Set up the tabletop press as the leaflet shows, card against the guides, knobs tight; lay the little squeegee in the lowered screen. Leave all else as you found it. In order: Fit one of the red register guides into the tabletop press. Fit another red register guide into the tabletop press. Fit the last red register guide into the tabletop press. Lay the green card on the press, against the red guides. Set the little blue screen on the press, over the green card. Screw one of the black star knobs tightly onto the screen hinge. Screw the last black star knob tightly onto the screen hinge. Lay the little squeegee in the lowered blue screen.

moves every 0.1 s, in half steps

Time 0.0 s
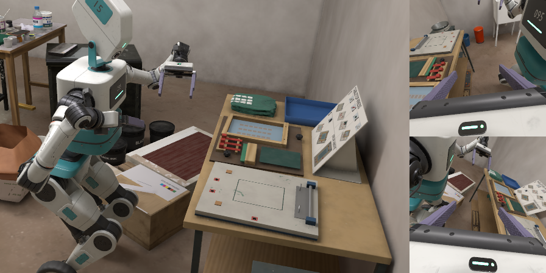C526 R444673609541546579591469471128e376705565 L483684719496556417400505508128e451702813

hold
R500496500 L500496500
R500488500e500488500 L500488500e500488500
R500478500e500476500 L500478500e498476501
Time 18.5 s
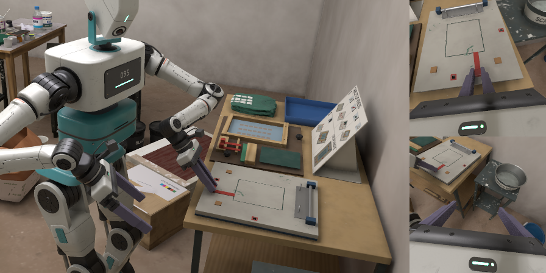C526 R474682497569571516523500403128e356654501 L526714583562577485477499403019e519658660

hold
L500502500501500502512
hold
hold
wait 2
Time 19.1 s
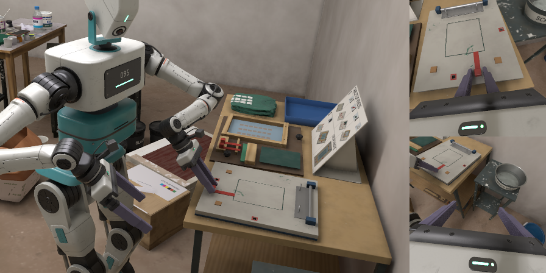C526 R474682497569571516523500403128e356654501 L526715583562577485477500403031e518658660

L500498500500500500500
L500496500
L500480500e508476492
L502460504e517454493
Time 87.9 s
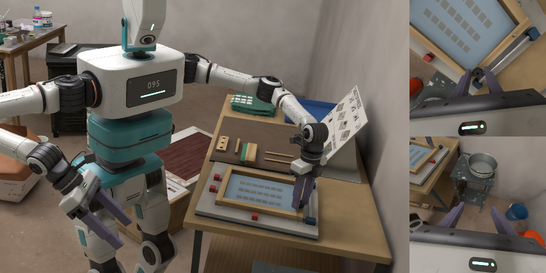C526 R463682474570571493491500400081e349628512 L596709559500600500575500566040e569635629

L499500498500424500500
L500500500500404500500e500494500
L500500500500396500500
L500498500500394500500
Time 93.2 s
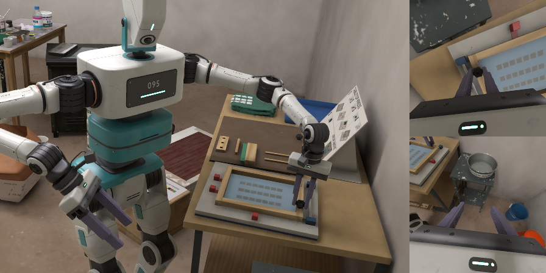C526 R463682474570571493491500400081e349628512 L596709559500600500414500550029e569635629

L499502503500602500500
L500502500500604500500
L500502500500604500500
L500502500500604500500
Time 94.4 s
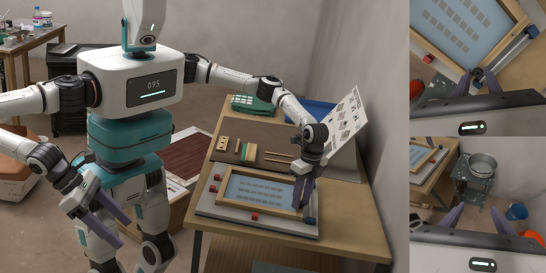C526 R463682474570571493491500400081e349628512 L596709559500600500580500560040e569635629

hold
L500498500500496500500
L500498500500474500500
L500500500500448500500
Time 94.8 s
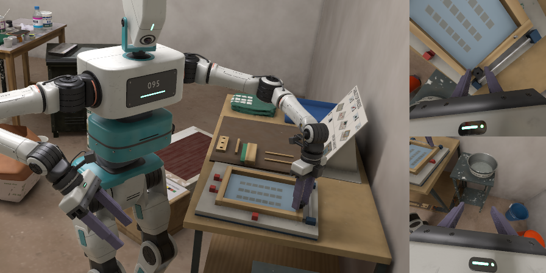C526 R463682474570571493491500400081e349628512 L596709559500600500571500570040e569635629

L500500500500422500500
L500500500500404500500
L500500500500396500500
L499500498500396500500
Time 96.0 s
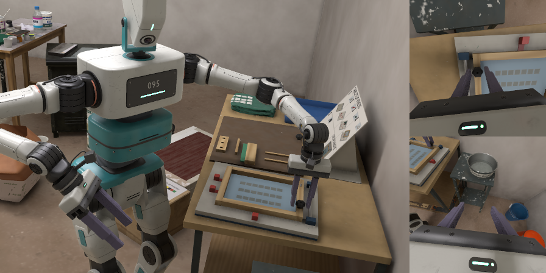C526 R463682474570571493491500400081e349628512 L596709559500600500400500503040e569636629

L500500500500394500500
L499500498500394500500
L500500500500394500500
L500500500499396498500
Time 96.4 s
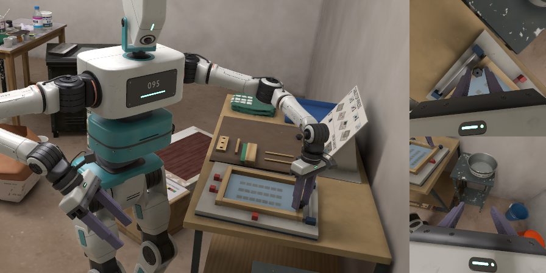C526 R463682474570571493491500400081e349628512 L596709559500600500429500429040e569636629

L500500500499396498500
L500500500500394500500
L500500500500394500500
L500500500500394500500
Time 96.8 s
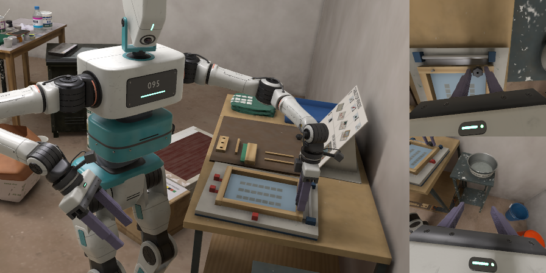C526 R463682474570571493491500400081e349628512 L596709559500600500502500400040e569637629

L500500500500394500500
L501500502500394500500
L500502500500396500500
L500502500500396500500
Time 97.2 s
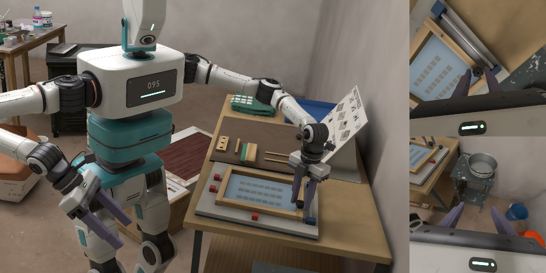C526 R463682474570571493491500400081e349628512 L596709559500600500573500432040e569638629

L500500500500394500500e500496500
L500498500500400500460
L500498500500428500500
L500502500500458500500
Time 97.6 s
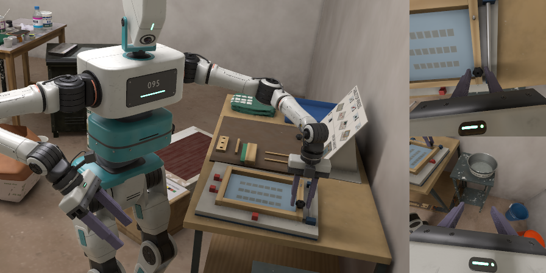C526 R463682474570571493491500400081e349628512 L596709559500600500599500488040e569637629

L500502500500482500500
L500500500
hold
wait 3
L500500500500526500500
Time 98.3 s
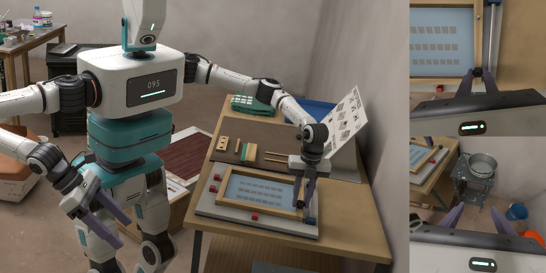C526 R464682474570571493491500400081e349628512 L596709559500600500600500493029e569637629

L500500500500554500500
L500500500500576500500
L498500501500594500500
L498500501500602500500
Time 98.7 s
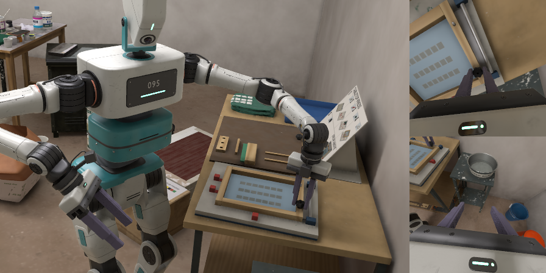C526 R464682474570571493491500400081e349628512 L596709559500600500581499442029e569637629

L498500501500602500500
L498500501500602500500
L498500501500604500500
L498500501500604500500
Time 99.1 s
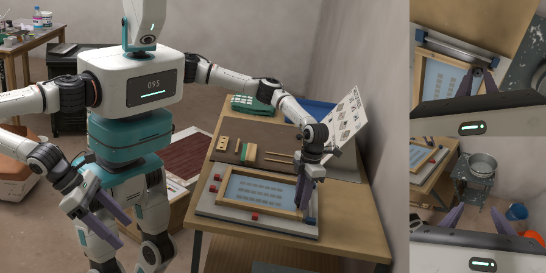C526 R464682474570571493491500400081e349628512 L596709559500600499516499401029e569637629

L498500501500604500500
L498500501500602500500
L498500501500602500500
L498500501500604500500
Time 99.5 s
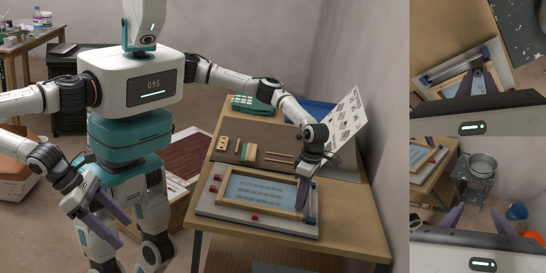C526 R464682474570571493491500400081e349628512 L596709559500600499442499419029e569637629

L498500501500604500500
L498500501500604500500
L498500501500604500500
L498500501500602500500
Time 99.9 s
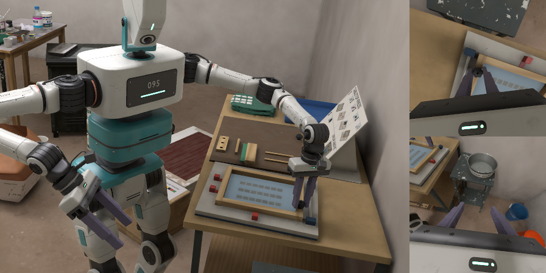C526 R464682474570571493491500400081e349628512 L596709559500600500401500484029e569636629

L498500501500602500500
L498500501500604500500
L499500503500604500500
L499500503500602500500
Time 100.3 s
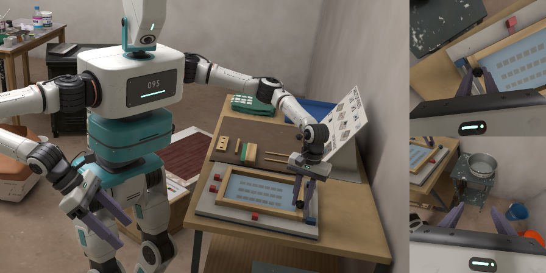C526 R464682474570571493491500400081e349628512 L596709559500600500419500559029e569636629

L500500500500602500500
L500500500500604500500
L500500500500604500500
L500500500500604500500
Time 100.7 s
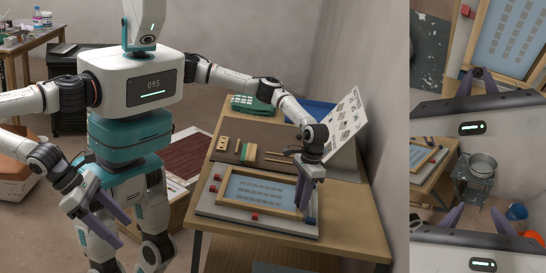C526 R463682474570571493491500400081e349628512 L596709559500600500484500599029e569636628

L500500500500604500500
L500500500500602500500
L500500500500600500500
L500500500500584500500
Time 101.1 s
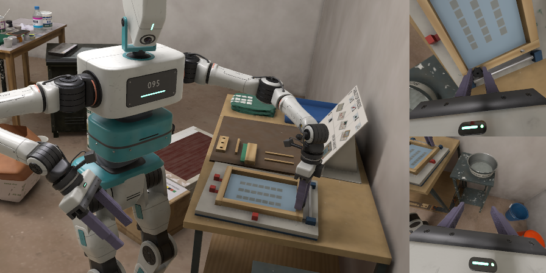C526 R463682474570571493491500400081e349628512 L596709559500600500558500581029e569636629

L500500500500564500511
L500500500500536500500
hold
hold
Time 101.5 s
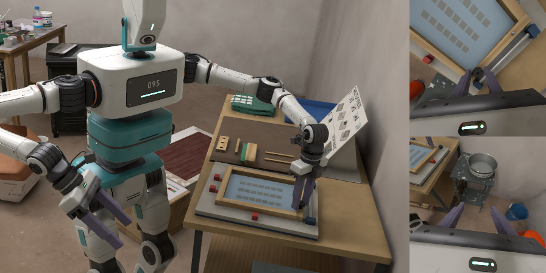C526 R463682474570571493491500400081e349628512 L596709559500600500580500560040e569636629

L500500500500496500500
L500500500500474500500
L500500500500448500500
L500500500500424500500e500496500
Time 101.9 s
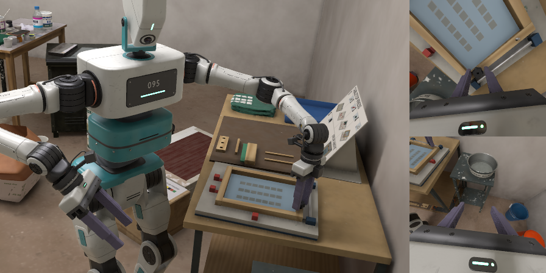C526 R463682474570571493491500400081e349628512 L596709559500600500566500575040e569636629

L500500500500404500500
L500500500500396500500
L498500501500394500500
L500500500500394500500
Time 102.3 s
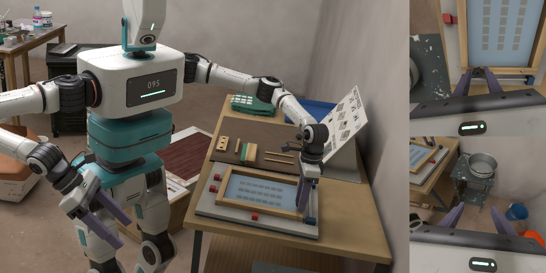C526 R463682474570571493491500400081e349628512 L596709559500600500496500600040e569635629

L500500500500394500500
L500500500500394500500
L500500500500394500500
L500500500499394498500
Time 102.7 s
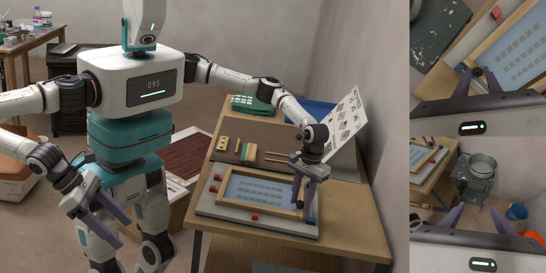C526 R463682474570571493491500400081e349628512 L596709559500600500425500566040e569636628

L500500500499394498500
L500500500500394500500
L500500500500394500500e500496500
L500500500500394500500
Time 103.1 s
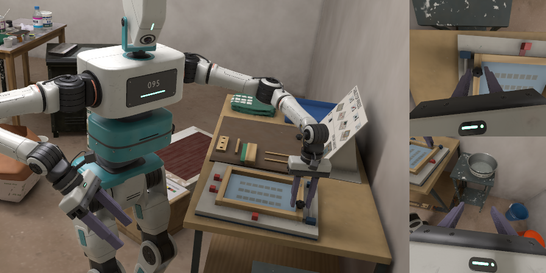C526 R463682474570571493491500400081e349628512 L596710559500600500400500491040e569636629

L500500500498394501500
L500500500500394500500
L500500500500394500500
L500500500499394498500
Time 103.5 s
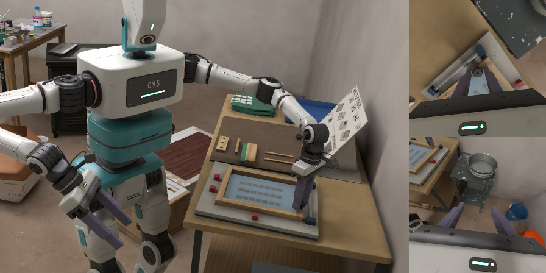C526 R464682474570571493491500400081e349628512 L596709559500600500438500422040e569636629

L500500500500396500500
L500500500500396500500
L500500500500394500500
L500500500500394500500
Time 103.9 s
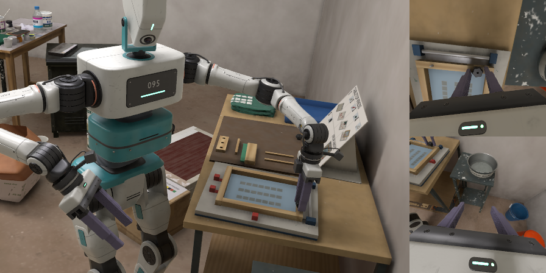C526 R463682474570571493491500400081e349628512 L596709559500600499513499401040e569637629

L500500500500400500460
L500502500500426500500
L500500500500458500500
L500500500500482500500
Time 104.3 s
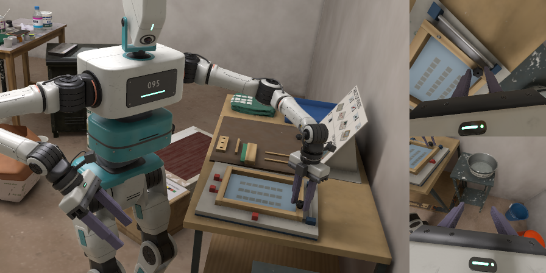C526 R463682474570571493491500400081e349628512 L596710559501600499564499423030e569638629

hold
hold
hold
hold
L500500500500526500500
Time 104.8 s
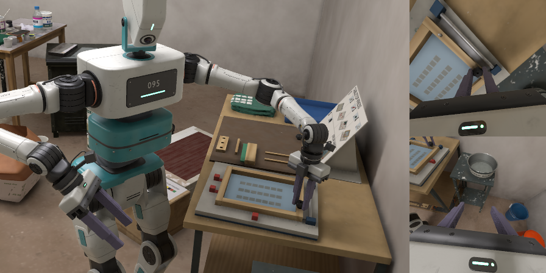C526 R464682474570571493491500400081e349628512 L596710559500600499566499425029e569638629

L500500500500554500500
L500500500500576500500
L500500500500592500500
L500500500502600499500
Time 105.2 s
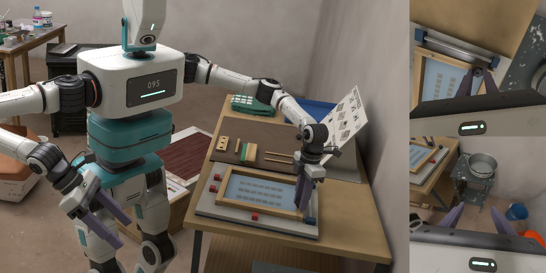C526 R464682474570571493491500400081e349628512 L596710559500600499517499401029e569637629

L500500500502602499500
L500498500502602499500
L500498500502602499500
L500498500502602499500
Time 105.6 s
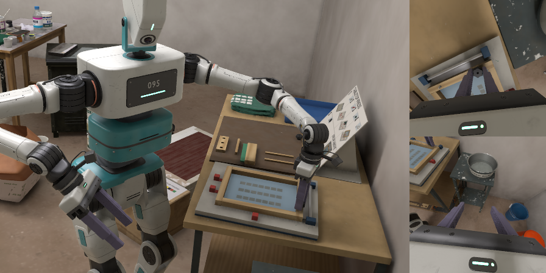C526 R464682474570571493491500400081e349628512 L596710559500600499443499418029e569637629

L500498500502602499500
L500498500502602499500
L500498500500602500500
L500498500500602500500
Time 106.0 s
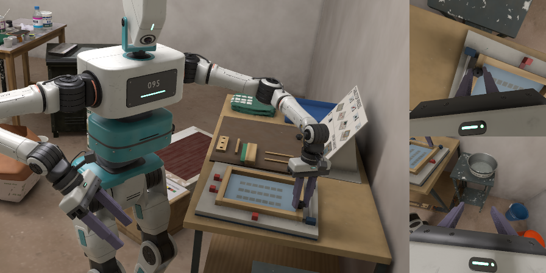C526 R464682474570571493491500400081e349628512 L596710559500600500402499482029e569637629

L500498500500602500500
L500498500500602500500e501488497
L498498501499600498500
L498498501500600500500
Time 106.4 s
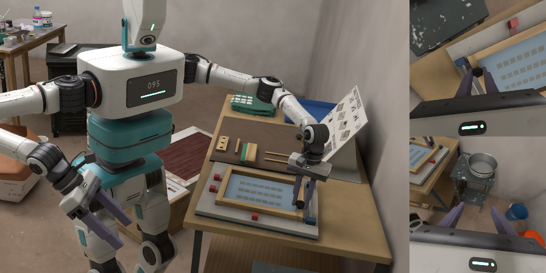C526 R464682474570571493491500400081e349628512 L596710559500600500417500555029e569635629

L498498501500602500500
L498498501500604500500
L498498501500604500500
L498498501500604500500
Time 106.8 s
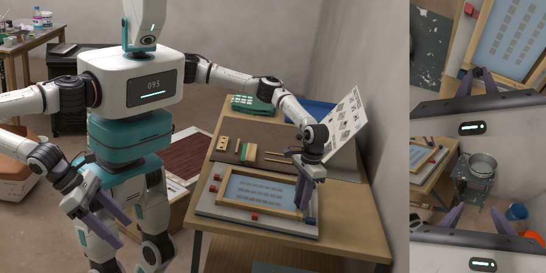C526 R464682474570571493491500400081e349628512 L596710559500600500479500598029e569635628

L498498501500602500500
L498498501500588500500
L498498501500568500500
L498498501500542500500
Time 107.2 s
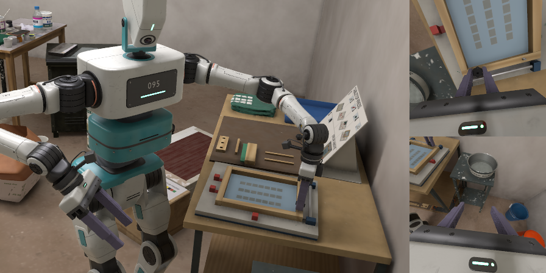C526 R464682474570571493491500400081e349628512 L596710559501600500538500592029e569635629

hold
hold
L498498501501508502513
hold
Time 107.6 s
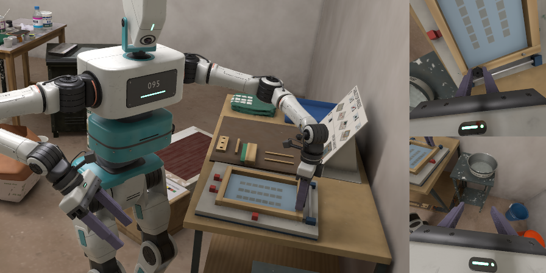C526 R464682474570571493491500400081e349628512 L596710559500600500543500590029e569635629

hold
hold
L500496500
L500478500
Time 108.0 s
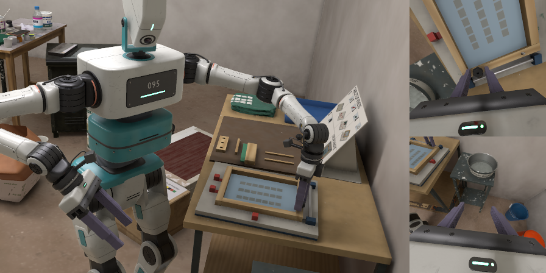C526 R463682474570571493491500400081e349628512 L596709559500600500546500589042e569635629

L502462506500498500500
L507464532500484500500
L513476562500468500500
L521490587500456500500
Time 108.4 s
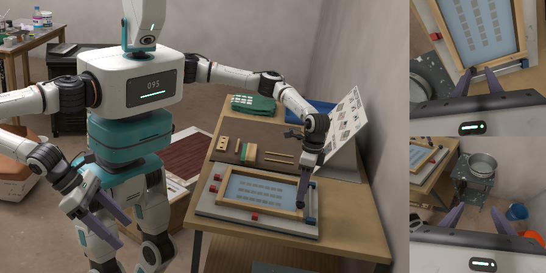C526 R463682474571571493491500400081e349628512 L598702566500600500535500594042e571632636

L523500601500448500500
L522504606500444500500
L522502606501442502500
L522504606501440502500
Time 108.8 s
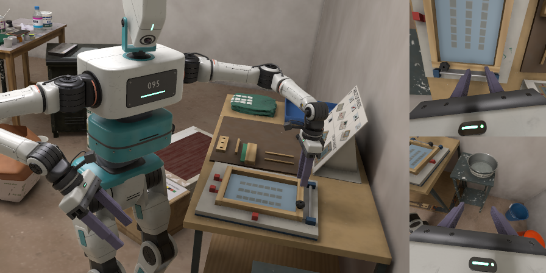C526 R463682474571571493491500400081e349628512 L603702589500600499493501600042e571632657

L523504607501440502500
L523504607500442500500
L522502606500442500500
L522502606501442502500
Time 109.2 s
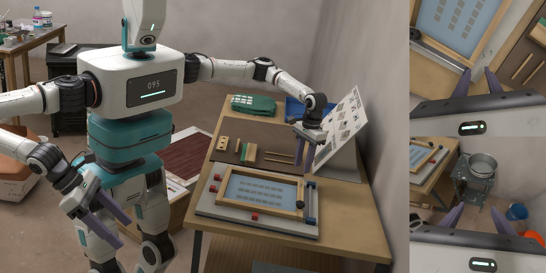C526 R463682474571571493491500400081e349628512 L608703612501600499450501586042e566631676

L522504606501444502500
L522504606502442499500
L522504606502436499500
L522504606500430500500
